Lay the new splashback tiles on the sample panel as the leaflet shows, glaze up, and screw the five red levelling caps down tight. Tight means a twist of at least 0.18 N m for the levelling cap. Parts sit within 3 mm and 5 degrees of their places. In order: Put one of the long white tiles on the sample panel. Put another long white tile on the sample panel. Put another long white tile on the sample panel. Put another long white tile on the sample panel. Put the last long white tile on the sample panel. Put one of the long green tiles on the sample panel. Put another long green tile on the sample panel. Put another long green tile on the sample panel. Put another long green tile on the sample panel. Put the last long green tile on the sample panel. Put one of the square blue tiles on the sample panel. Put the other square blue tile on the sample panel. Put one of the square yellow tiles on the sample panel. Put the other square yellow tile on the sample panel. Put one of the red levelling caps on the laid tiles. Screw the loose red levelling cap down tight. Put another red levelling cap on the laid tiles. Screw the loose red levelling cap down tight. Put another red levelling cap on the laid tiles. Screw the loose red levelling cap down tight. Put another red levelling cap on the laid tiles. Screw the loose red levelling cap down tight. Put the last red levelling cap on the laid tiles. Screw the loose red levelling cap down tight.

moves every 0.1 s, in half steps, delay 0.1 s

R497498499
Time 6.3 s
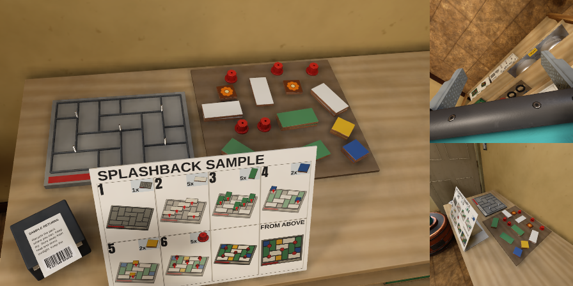C553 R497659235500600500409500541110

B500499501
B501495503
B503489505
B505483508
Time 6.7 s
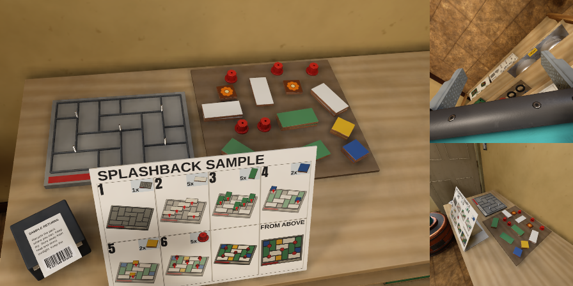C553 R499659236500600500408500540110

B506478511
B508473514
B509468516
B511463519
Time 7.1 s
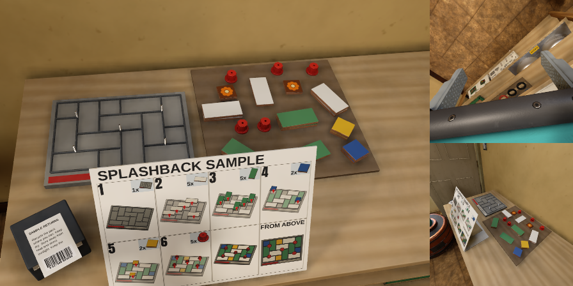C553 R508659240500600500407500537110

B512458521
B514454523
B515450526
B516446528
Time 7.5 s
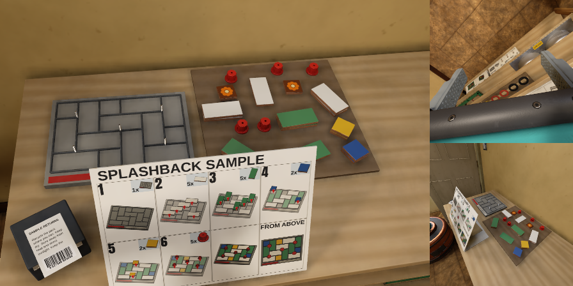C553 R524659248500600500405500530110

B517442530
B519438531
B520435533
B520433534
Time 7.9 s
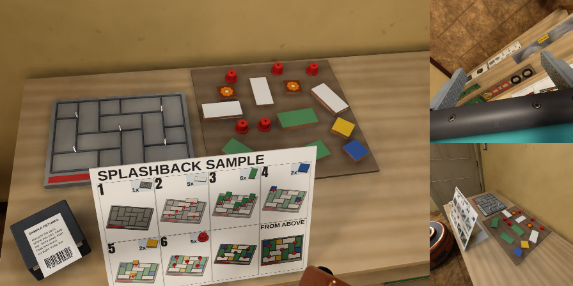C553 R546659260500600500402500522110

B521431535
B522429536
B523427537
B523426538
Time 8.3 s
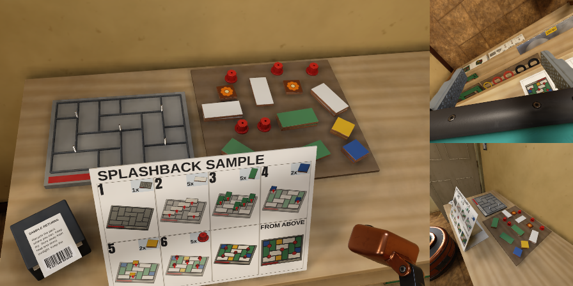C553 R568659277500600500401500511110

B523426538
B523426538
B523426538
B523426538
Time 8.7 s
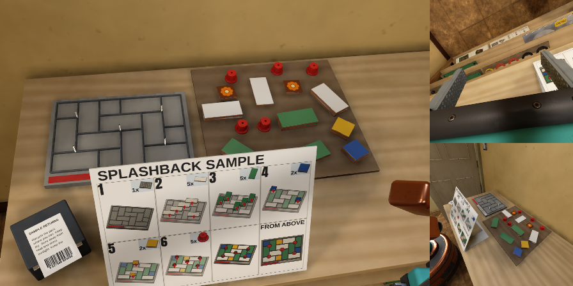C553 R591659297500600500400500500110

B522427537
B522428536
B521430536
B521432535
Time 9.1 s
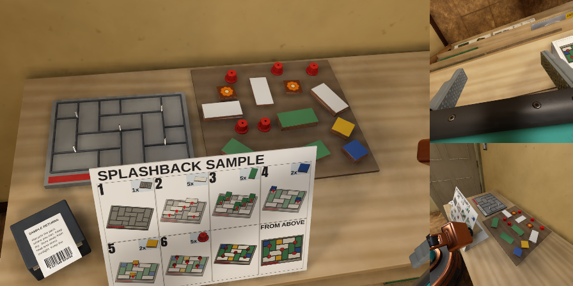C553 R610659318500600500401500490110

B520435533
B519438532
B518441530
B516444528
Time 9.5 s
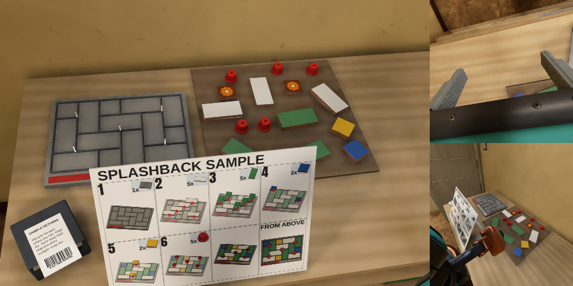C553 R625659339500600500402500480110

B515448526
B514453525
B513457522
B511461520
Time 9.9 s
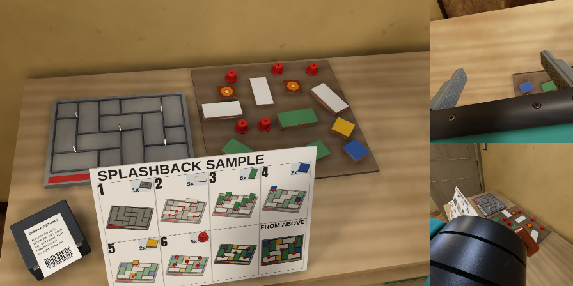C553 R635659355500600500404500474110

B510466517
B508472515
B507477512
B505482509
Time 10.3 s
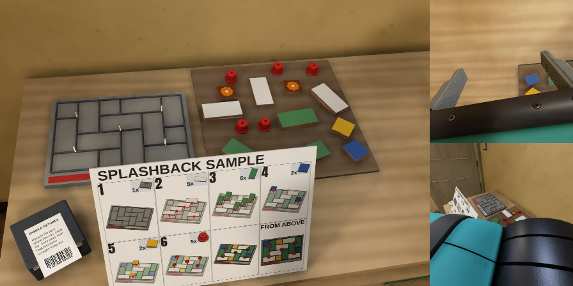C553 R640659366500600500405500469110

B504487506
B502493504
hold
hold
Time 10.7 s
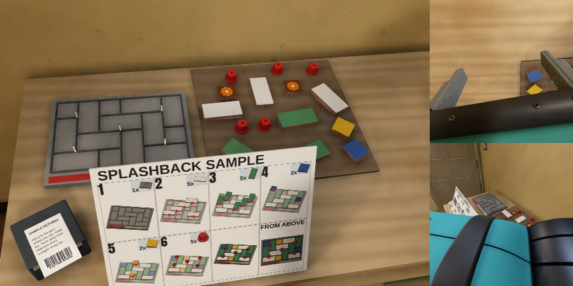C553 R642659369500600500405500468110

hold
hold
E499501
E491515
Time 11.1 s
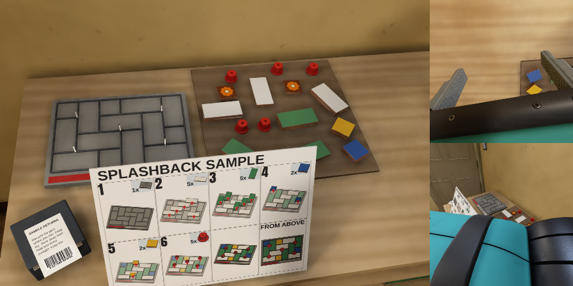C553 R642659369500600500405500468110

E476543
E457578
E439609
E429628
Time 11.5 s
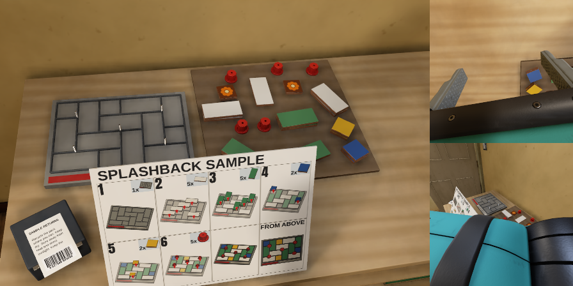C553 R642659369500600500405500468110

E427631
E434618
E450589
E470553
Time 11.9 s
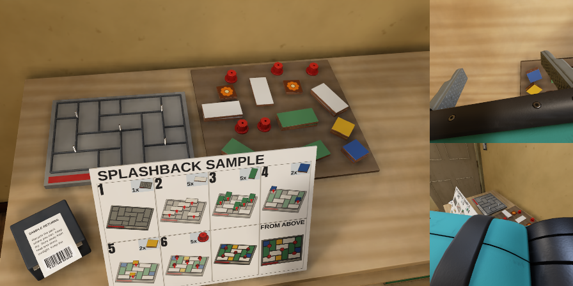C553 R642659369500600500405500468110

hold
hold
hold
hold
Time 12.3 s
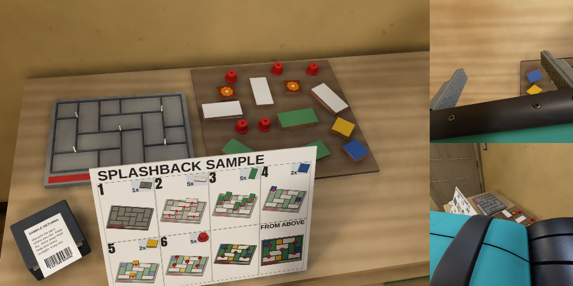C553 R642659369500600500405500468110

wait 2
R494500506500500500460
R487504519500498500460
R473512542500496500460
R461520565500494500475
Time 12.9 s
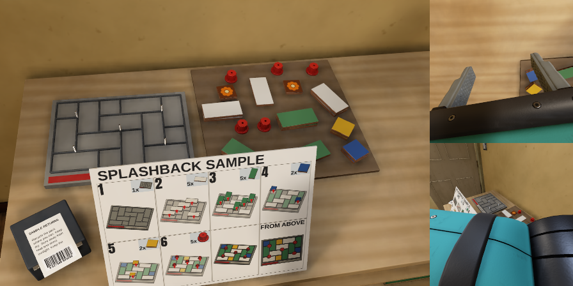C553 R640660372500600500405500467070

R445530593500490500500
R433540618500488500500
R422546637502486501500
R415550647502486501500
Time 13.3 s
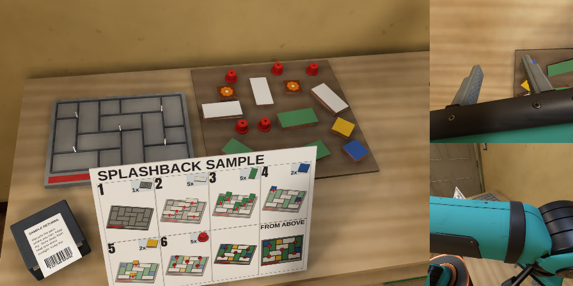C553 R631666388500600499407500462058

R410554651502486501500
R410556653502486501500
R411560653502486501500
R412566653502486501500
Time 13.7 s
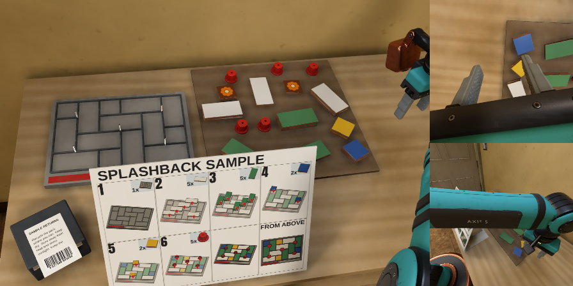C553 R618675412500600499411500455058

R413572651502484501500
R414580647502486501500
R420590637502486501500
R428598625502488501500
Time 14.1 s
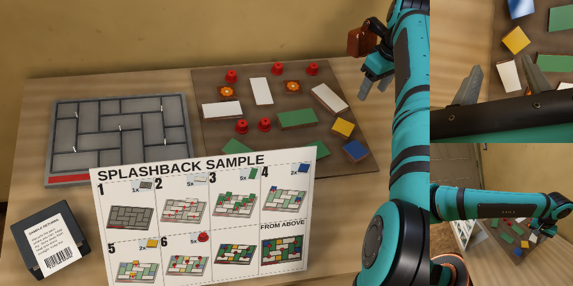C553 R605687435500600499414500449058

R443600599502490501500
R458596571
R476578541
R487556520
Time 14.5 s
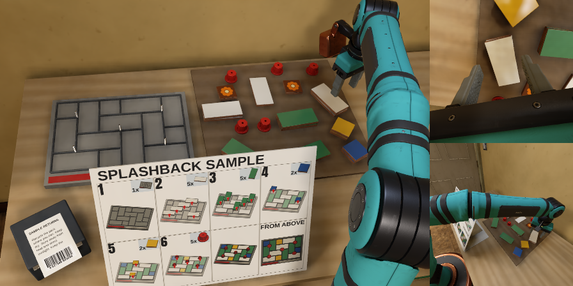C553 R598702448500600499417499445058

R493532507
hold
hold
hold
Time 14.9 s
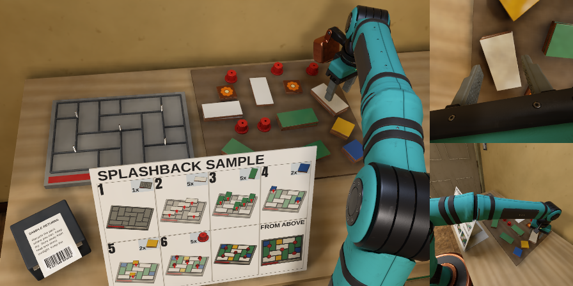C553 R597706449500600500417500445058

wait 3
R499494497
R498494496
hold
hold
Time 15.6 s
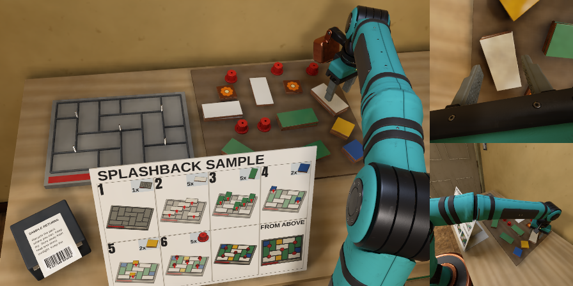C553 R597706449500600500417500445058

hold
R501504498500498500500
R501514498
R500526500
R498532499
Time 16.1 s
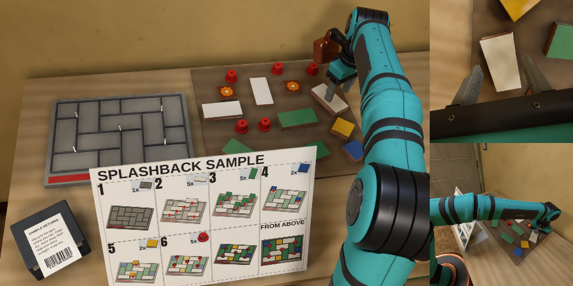C553 R597708449500600500417499444058

R498532499
R499528497501500498500
R499520497
R499512497
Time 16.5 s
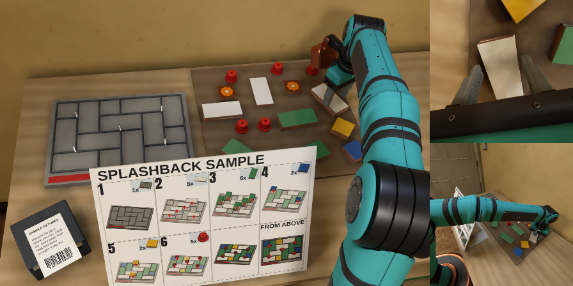C553 R597713449500600500417500444058

hold
hold
hold
R499496497500500500482
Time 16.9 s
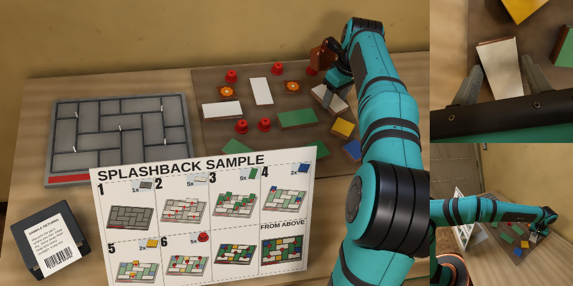C553 R597714449500600500417500444058

hold
hold
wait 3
R498484499
R498468499
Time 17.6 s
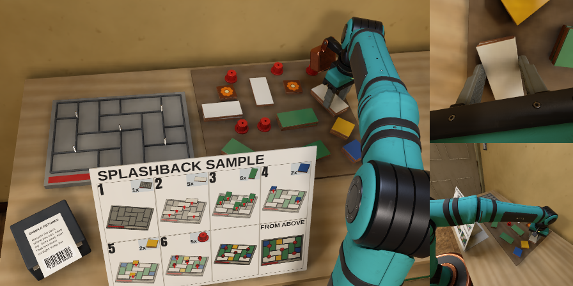C553 R597714449500600500417500444049

R498448499
R499434497
R499436497
R499444497
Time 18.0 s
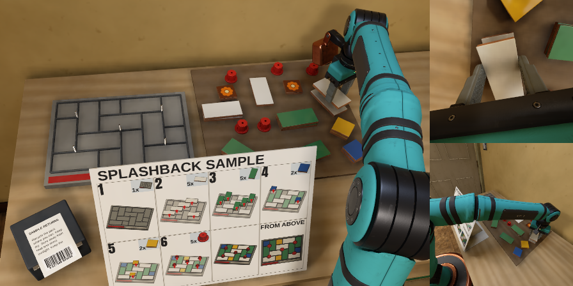C553 R597706449500600500417500444049

hold
R498478499
hold
hold
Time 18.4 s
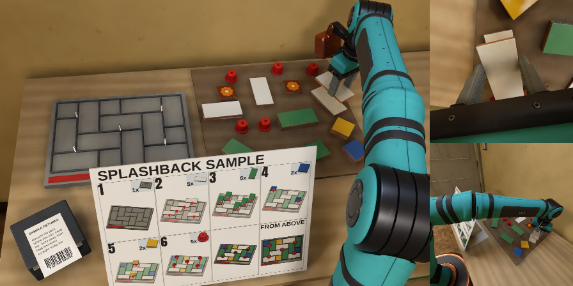C553 R597702449500600500417500444049

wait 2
R490492493500498500500
R478488490500496500500
R452484482502490501500
R426482474502486501500
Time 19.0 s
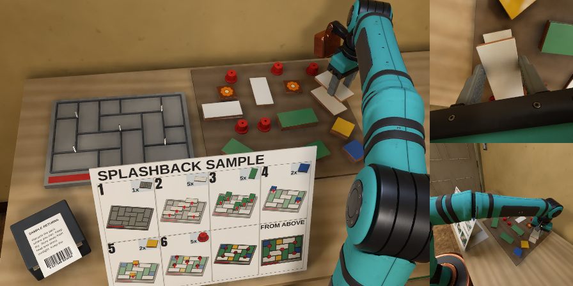C553 R595701449500600499418500443049

R390484462502478501500
R362488451499474502500
R340494445499470502500
R329494440499468502500
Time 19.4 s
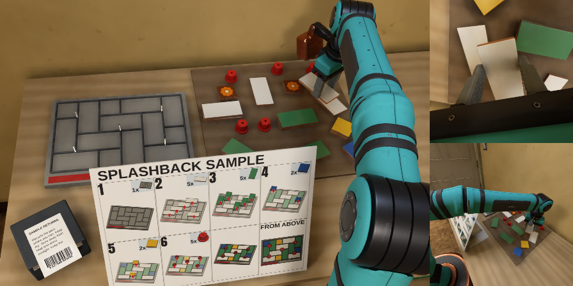C553 R579699443500600500425500434049

R321496438500466503500
R320496437500466503500
R320496437500466503500
R320498437500466503500
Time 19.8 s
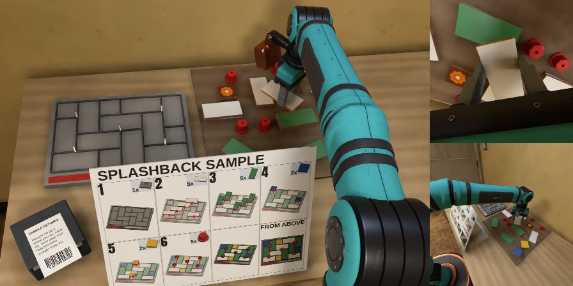C553 R552699434500600500437500422049

R319496437500464503500
R319496436500464503500
R319496437499464503500
R317496435499466503500
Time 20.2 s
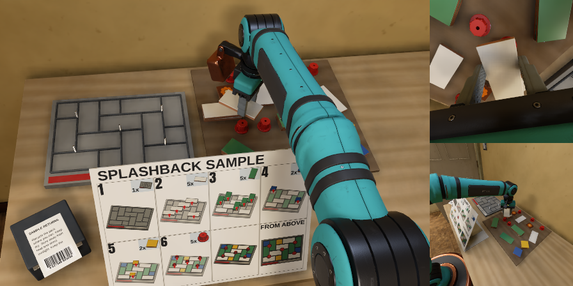C553 R525699425499600499453499412049

R318496436499466503500
R319496436499466503500
R319498438497466503500
R318498437497464503500
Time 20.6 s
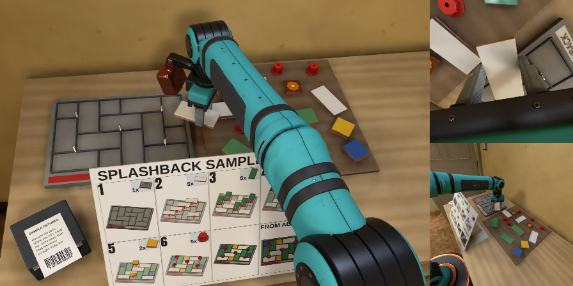C553 R497699416499600499470499405049

R320498438499464502500
R320496436499464502500
R320496438498466502500
R320498438498466502500
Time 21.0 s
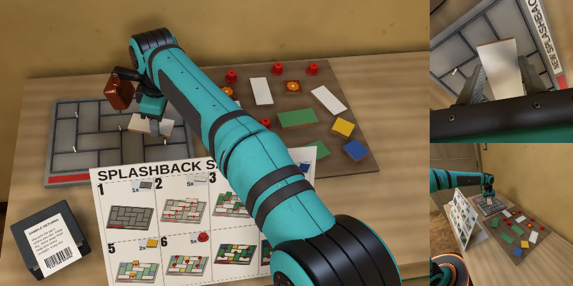C553 R469699406499600498489498401049

R324502440498466502500
R331508442498468502500
R354520450498472502500
R382530459498478502500
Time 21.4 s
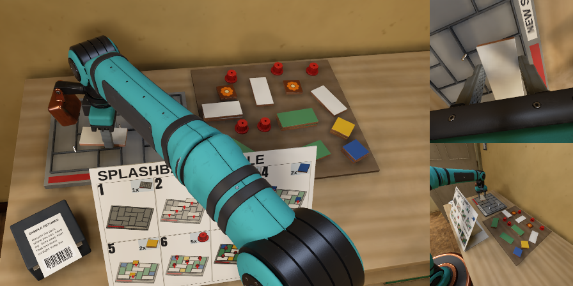C553 R442700397499600497506497400049

R422536472500484502500
R456532483
R479522491
hold
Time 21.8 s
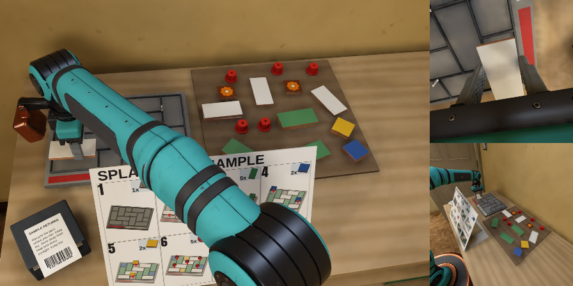C553 R430705393499600497515497401049

hold
hold
hold
hold
hold
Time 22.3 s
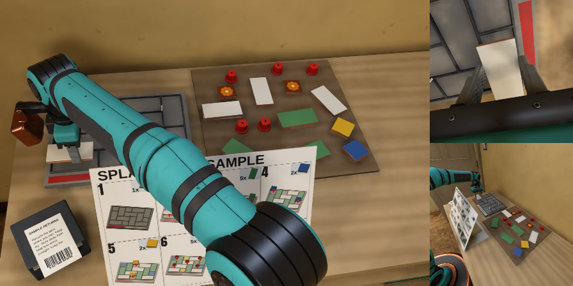C553 R429706393499600497515497401049

R504496501
R506496501
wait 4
R505506497
R505516495
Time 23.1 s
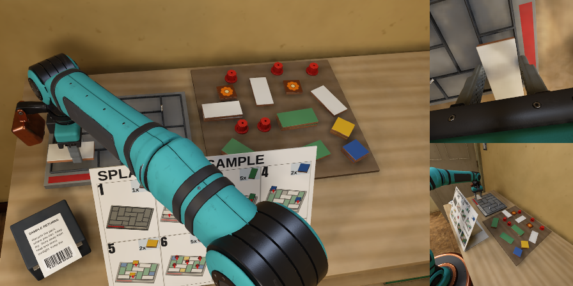C553 R429706393499600497515497401049

R505528495
R503532496
R502528498
R502522498
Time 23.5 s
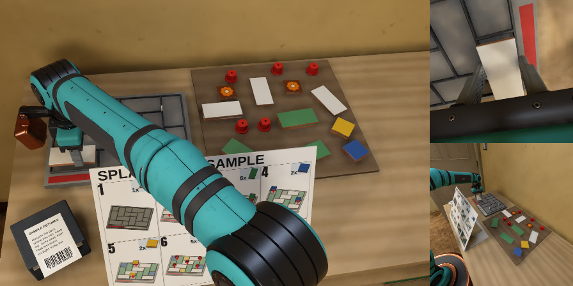C553 R430711392499600497515497401049

R504514501
R504508501
R504504501504500499500
R504502501506500499500
